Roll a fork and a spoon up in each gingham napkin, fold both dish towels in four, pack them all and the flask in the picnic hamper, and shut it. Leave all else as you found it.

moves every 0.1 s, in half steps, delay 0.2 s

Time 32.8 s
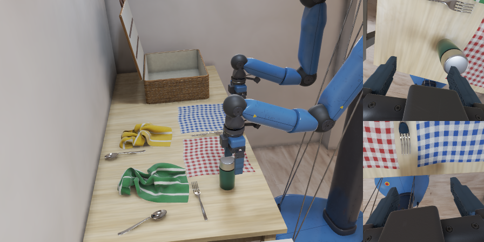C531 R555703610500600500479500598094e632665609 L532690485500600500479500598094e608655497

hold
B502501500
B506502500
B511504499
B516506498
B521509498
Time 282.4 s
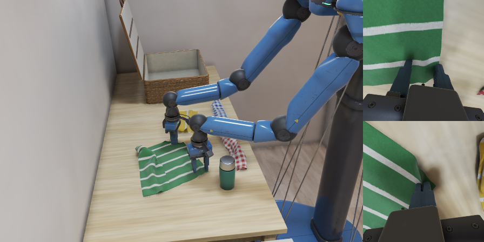C531 R476731581500600500526500596003e554658591 L504731529500600500597500522041e580668504

hold
L501508499500500500497
hold
L501508499500500500497
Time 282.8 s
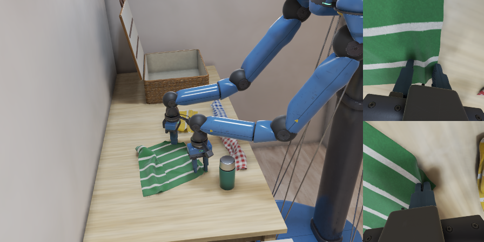C531 R476731581500600500526500596003e554658591 L504731529500600500597500522036e580668504

hold
L501508499500500500497
hold
L501506499500500500497
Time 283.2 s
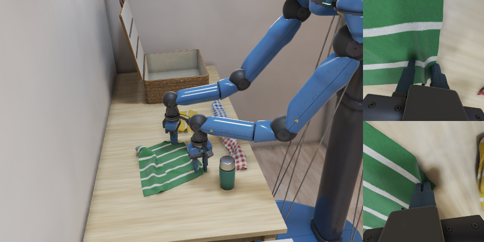C531 R476731581500600500526500596003e554658591 L504731529500600500597500522030e580668504

hold
L501508499500500500497
hold
L501508499500500500497
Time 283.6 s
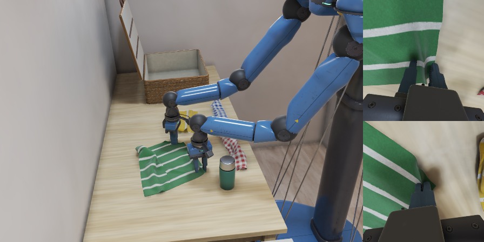C531 R476731581500600500526500596003e554658591 L504731529500600501597500522025e580668504

hold
L501506499499500499497
hold
L500508500500500500497
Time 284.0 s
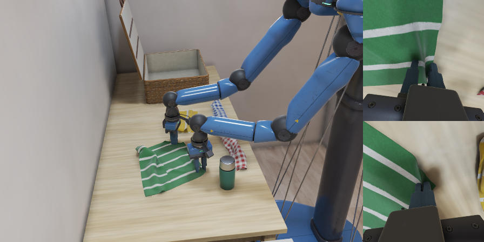C531 R476731581500600500526500596003e554658591 L504731529500600501598500522020e580668504

hold
L501508499500500500497
hold
R499502499 L501506499500500500497
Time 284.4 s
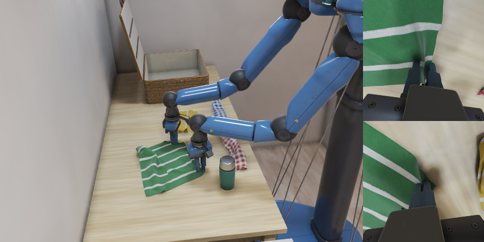C531 R476731581500600500526500596003e554658591 L504731529500600500598500522015e580668504

L501508499
L501508499500500500497
hold
L500508500500500500497
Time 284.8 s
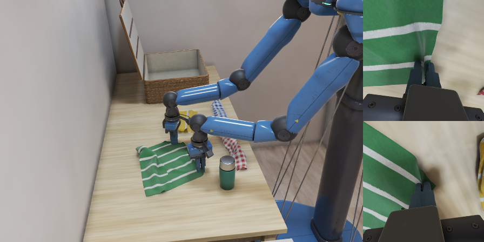C531 R476731581500600500526500596003e554658591 L504731529500600500598500522010e580668504

hold
L501506499
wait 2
L501508499500500500507
hold
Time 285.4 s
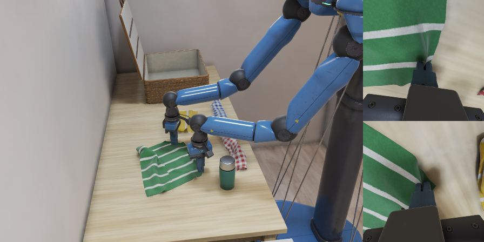C531 R476731581500600500526500596003e554658591 L504731529499600500598501522002e580668504

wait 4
R500502500500500500490 L501508499499500499490
hold
hold
R499498499 L501504499
R497482500499500501500 L501488499499500501500
R497460500498500504500 L501466499
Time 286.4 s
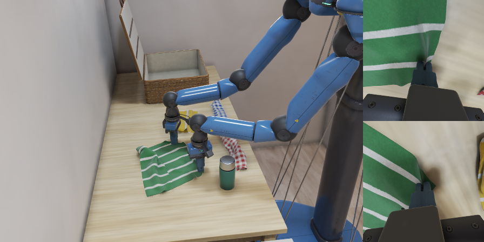C531 R476731581500600500526500596002e554658591 L504731529500600500598500522002e580668504

R497438500497502506500 L500438497498502504500
R497422500495502507500 L500422497495502507500
R497418500492500512500 L500418497490502512500
R493420498489500518500 L497420497487502518500
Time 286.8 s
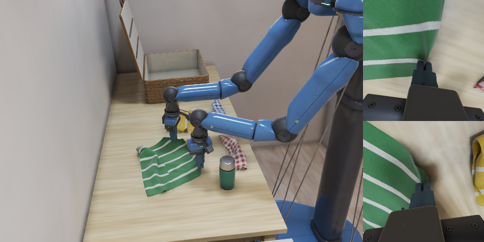C531 R475723581497600499527502596002e556660592 L504724528498600499598502522002e582669504

R492418497486500521500 L496422496485502522500
R490418495486498523500 L495422494485502525500
R492420497486498523500 L495422494485502525500
R490418498485498525500 L496422496483502523500
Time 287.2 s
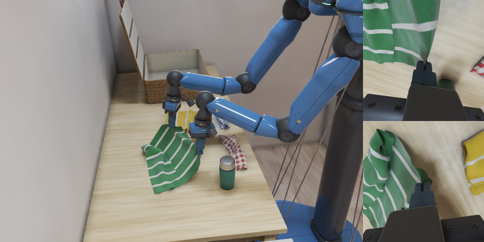C531 R474705580484598491526513596002e561663594 L503706528485598491597517519002e584670505

R492416497485498525500 L496420496482502525500
R493418498485500525500 L496420496483502526500
R494416500486500523500 L497420497485502525500
R497414500486500523500 L499420499485500525500
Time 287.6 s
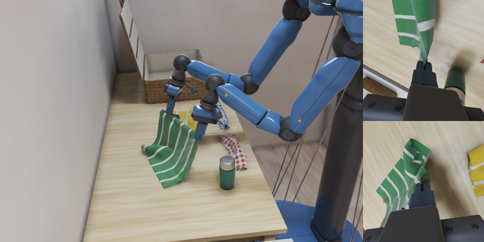C531 R472687579466592481521527594002e564665596 L502688526466592480592537514002e587670508

R499414501486500523500 L500420500485500525500
R501414504486500523500 L503418503485500525500
R505414506486500523500 L505416506485500525500
R507414507486500523500 L507418507485500525500
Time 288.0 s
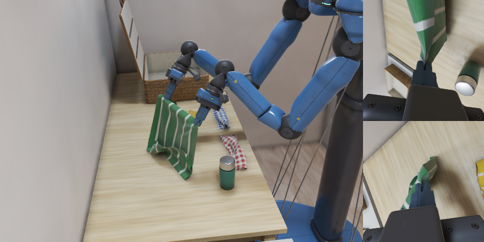C531 R471668579451582471515540590002e565666598 L502670526449581470583555508002e588670511

R508414509486500523500 L508418506485500525500
R509414510486500523500 L511418506486500523500
R514416512488500522500 L514420509486500521500
R516418512489500521500 L516422512486498521500
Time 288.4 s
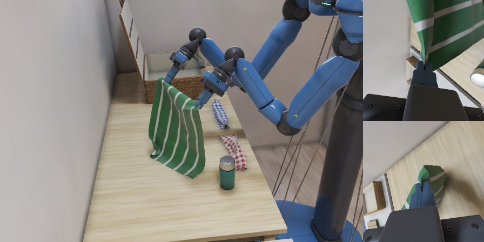C531 R473648581437569463506551586002e565666601 L503652528435566462571571501002e588669516

R518424513489500518500 L519428515486498521500
R519434515491500517500 L521436514489500518500
R516448512491500514500 L518448511492500515500
R512460508493500510500 L512462508494500511500
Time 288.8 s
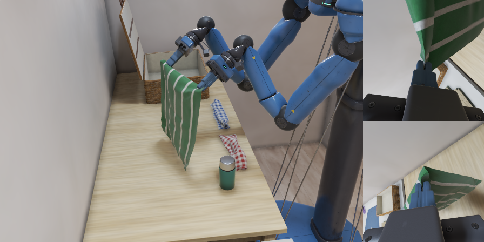C531 R477629584427553458497560580002e563665605 L508633531425549456558582493002e588666523

R507478505 L507480505
hold
hold
hold
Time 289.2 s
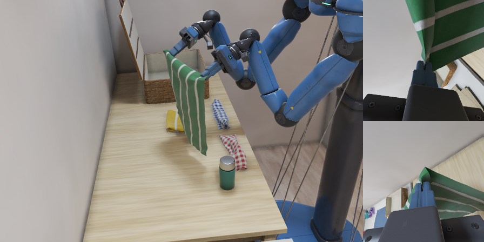C531 R480622586424547456493562578002e563664606 L510626532422543455552585490002e588666525

hold
hold
hold
hold
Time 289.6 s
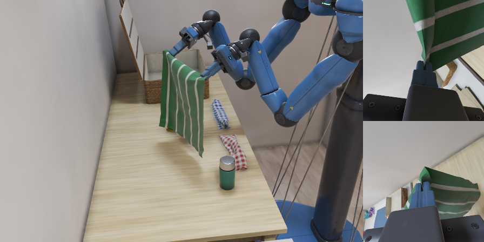C531 R480622585424547456493562578002e562664606 L510626532422543455552585490002e588666525

hold
hold
hold
L501498499
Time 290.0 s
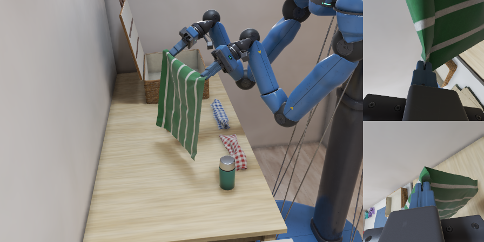C531 R480622585424547456493562578002e562664606 L510626532422543455552585490002e588666525

hold
hold
hold
hold
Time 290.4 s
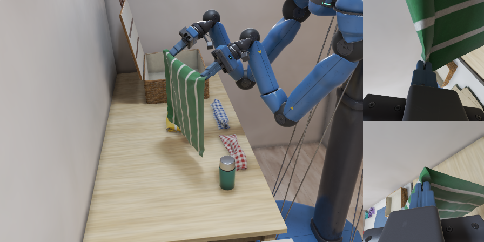C531 R480622585424547456493562578002e562664606 L510626532422543455552585490002e588666525

hold
hold
hold
hold
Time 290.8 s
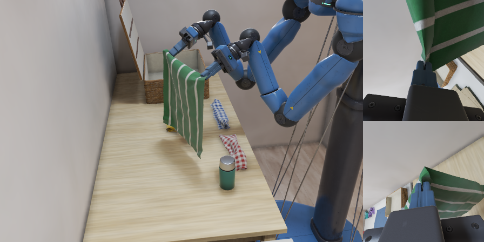C531 R480622585424547456493562578002e562664606 L510626532422543455552585491002e588666525

hold
hold
hold
hold
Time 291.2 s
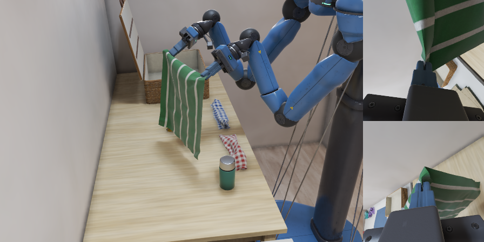C531 R480622585424547456493562578002e562664606 L510626532422543455552585490002e588666525

hold
hold
hold
hold
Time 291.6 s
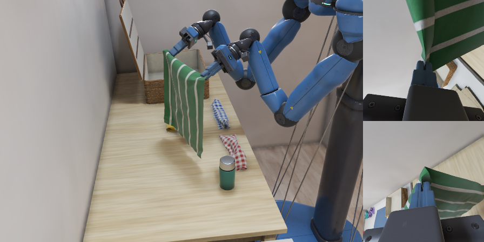C531 R480622585424547456493562578002e562664606 L510626532422543455552585490002e588666525

hold
hold
hold
hold
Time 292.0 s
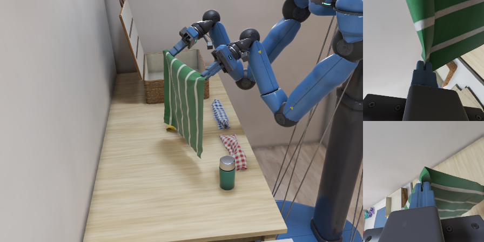C531 R480622585424547456493562578002e562664606 L510626532422543455552585490002e588666525

hold
hold
hold
hold
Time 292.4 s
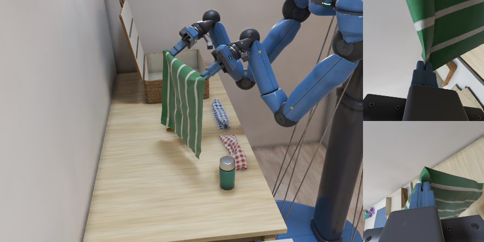C531 R480622585424547456493562578002e562664606 L510626532422543455552585490002e588666525

hold
hold
hold
hold
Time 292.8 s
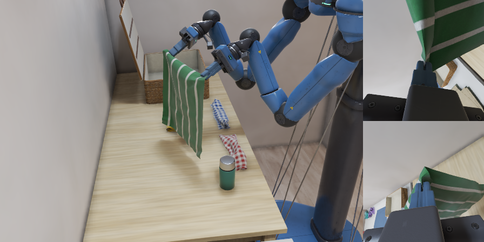C531 R480622585424547456493562578002e562664606 L510626532422543455552585490002e588666525

hold
hold
hold
hold
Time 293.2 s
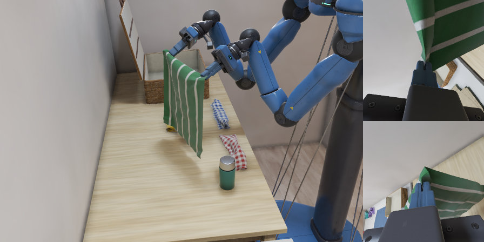C531 R480622585424547456493562578002e562664606 L510626532422543455552585490002e588666525

hold
hold
hold
hold
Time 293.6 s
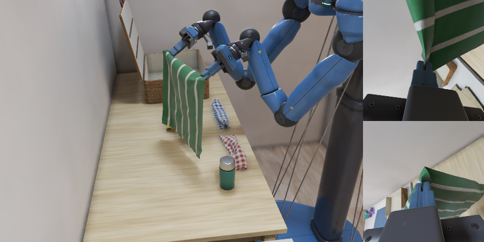C531 R480622585424547456493562578002e562664606 L510626532422543455552585490002e588666525

R505508506 L507508505
R512518510 L514518509
R518528516 L518526513500500497500
R519536518500502500500 L522532515502500496500
R518540516501502499500 L521538514502500496500
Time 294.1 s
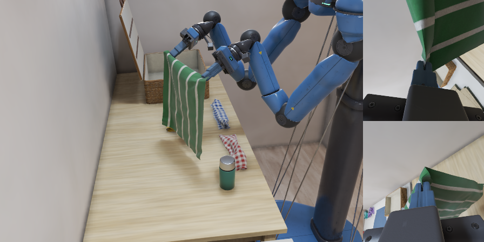C531 R481625587424547456493562578002e567667607 L512629534422543455552585490002e591667524

R515542513 L518542511502500496500
R514544509503500497500 L514544509503498494500
R511548506505500493500 L511546506505498493500
R508548506505500493500 L510548505506500492500
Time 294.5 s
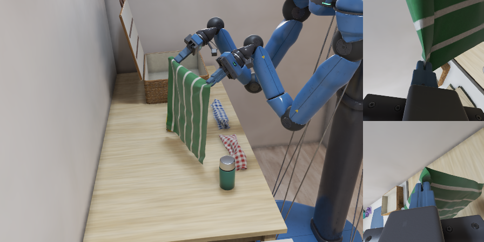C531 R485634590424548456494562578002e576671606 L516638537423546456555583492002e596670521

R504548504503500492500 L507550502505500490500
R496544498505502490500 L496546496505500490500
R488542492507502490500 L486544491506500489500
R478540488507500490500 L479540486507500490500
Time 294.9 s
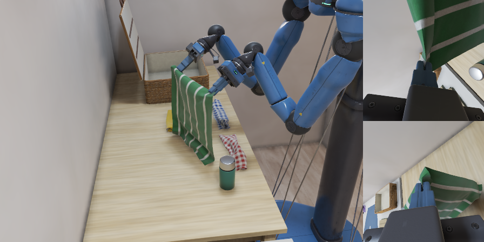C531 R486645591427554458498560580002e581673605 L517648538427553457560580495002e598672517

R474538486505500490500 L474538483506500492500
R472536485505500493500 L472536482503500492500
R472534485505500493500 L472534482503500492500
R472530485505502493500 L472532482505500493500
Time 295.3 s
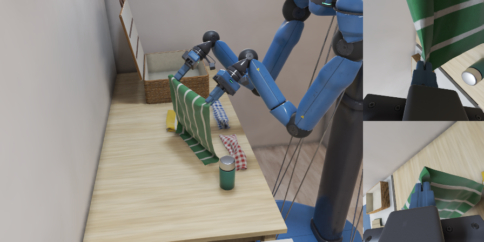C531 R482653589431561460502556583002e580672604 L513656535430559459565576498002e597672515

R469530485505502493500 L471530480505500493500
R468530483505500493500 L468528480505500493500
R468528483505500493500 L468528480505500490500
R468528483505502493500 L468530480505500490500
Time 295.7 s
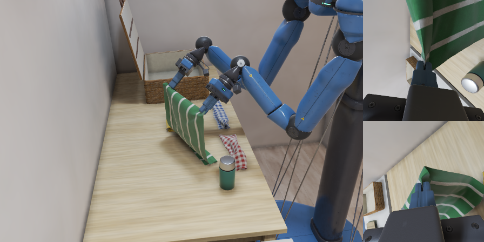C531 R476660585435566462505553585002e576671602 L507664531433564461569572501002e596672512

R468528483505502493500 L468528480505500493500
R470528482505500493500 L467528479505500493500
R468526483505500493500 L467526479505500493500
R468528483505500493500 L467528479503500492500
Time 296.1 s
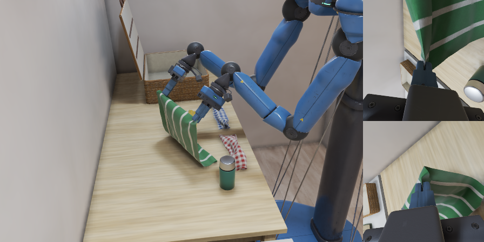C531 R469667581439571465508550586002e572669600 L500670527438569464573568503002e593672510

R468528483505502493500 L468528480503500492500
R468528483505502493500 L470528479505500493500
R468528483505500493500 L470528479505500493500
R471528483505500493500 L468528480503500492500
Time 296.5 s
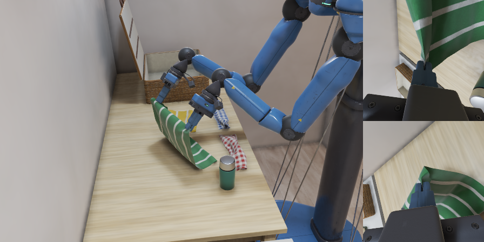C531 R461673577443575467511547588002e566666598 L492677523442574466577563505002e589671509

R471528483506500495500 L468528480503500492500
R468528483506500495500 L468528480505500493500
R469528485505502493500 L470528479505500493500
R469528485505502493500 L470528479505500493500
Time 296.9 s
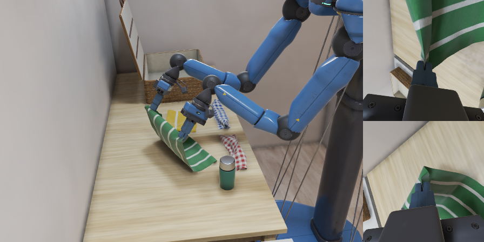C531 R455680573447579469513543589002e560663596 L486683519446578469581558507002e584669508

R468528483505500493500 L470528479505500493500
R468528483505500493500 L468528480503500492500
R469526485505502493500 L468528480503500492500
R474524486505502493500 L471526480503500494500
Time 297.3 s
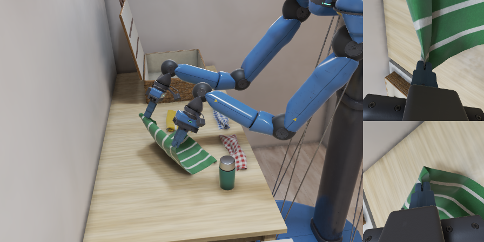C531 R447687569452583472515539591002e553657593 L479690515451582472584554509002e579667506

R475522488506500495500 L475522482503500494500
R481518491504500496500 L479516486503500494500
R485512492 L486512488
L493506493
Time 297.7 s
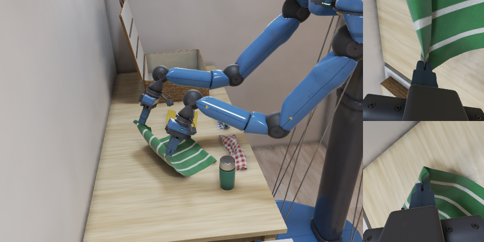C531 R441693565457587475517535592002e544649590 L472697511455586474587548511002e573664505

R499500501 L497500497
hold
hold
hold
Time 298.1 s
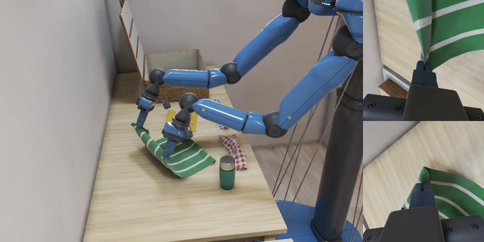C531 R439695564457587476518535592002e543648590 L470698510456586475587548511002e572663505

hold
R508488506 L510488502499500501500
R519474512498502504500 L520474506496500504500
R532464517494502508500 L529462514494500508500
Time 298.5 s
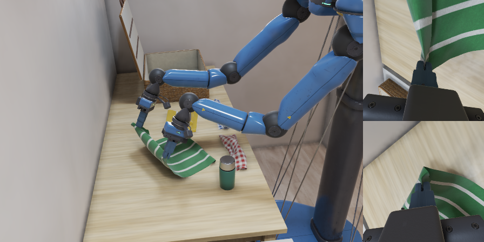C531 R439694564457587476518535592002e543648590 L470698510456586475587548511002e572663505

R537456520494500511500 L536454518493500510500
R539452521494500511500 L539450519493500510500
R537452520494500508500 L538450517493500510500
R537454520494500508500 L535452517493498510500
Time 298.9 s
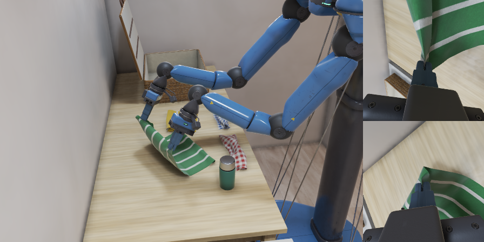C531 R447685568451583472515540591002e552657593 L478688515449581471583555508002e579667506

R537452520494500511500 L535452517494498511500
R539452519494500511500 L535450517492500512500
R539452519494500511500 L538450517491500511500
R539450519494500511500 L538450517493500510500
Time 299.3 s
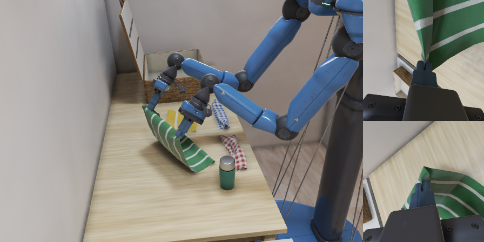C531 R454676571446578469512544589002e558661595 L485678518444576468579561506002e583669508

R538450517493500510500 L535450517495500510500
R538450517493500510500 L533450516494500511500
R538452517494500511500 L535450514493500510500
R538450517494500511500 L536448516493498510500
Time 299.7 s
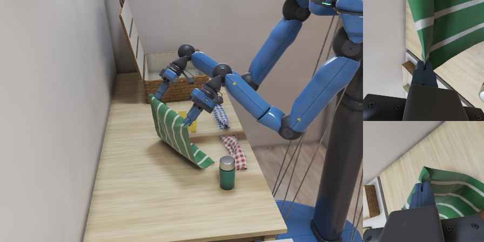C531 R462665575440572465509549587002e564665597 L493667522437569464574568503002e587670510

R538448517494500511500 L535448517494498511500
R538448517494500511500 L533448516494500511500
R536450516494500511500 L533448516493500510500
R533448516493500510500 L533446516493500510500
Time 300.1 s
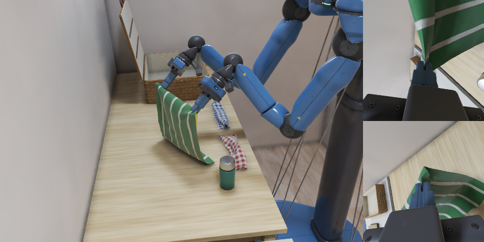C531 R470655579434565462505553584002e569668600 L501656525432562461568574500002e590670512

R533448516493500510500 L532446514494500511500
R535446514494500511500 L532446514494500511500
R536444516494500511500 L532446514494500511500
R533444516494500511500 L529444514494498511500
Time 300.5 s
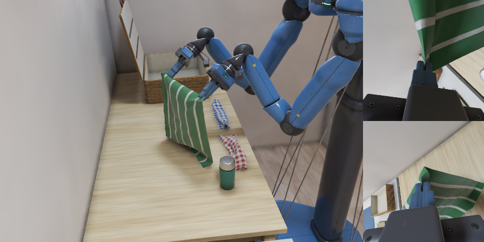C531 R477643582429558459500558582002e571669602 L508644529427555458562579496002e592670516

R532444514494500511500 L529444514493498510500
R529448514494500511500 L528448512493500510500
R525452512495500510500 L524452511494500511500
R521460508495500507500 L518462508495500510500
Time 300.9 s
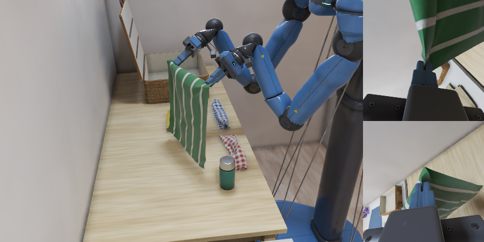C531 R484631585425550457496561579002e571669604 L515632532424547456556583492002e592668522

R515472505497500506500 L513472505
R508484503498498504500 L506484503
L501494501499498501500
L500500500
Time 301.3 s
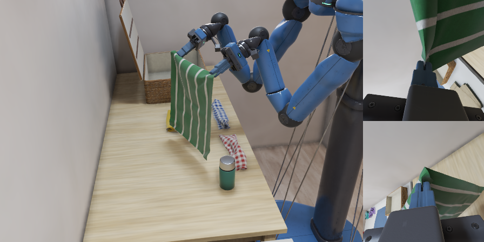C531 R488624587422545456492563577002e570668606 L518624534421542455551585490002e592667526

hold
hold
hold
hold
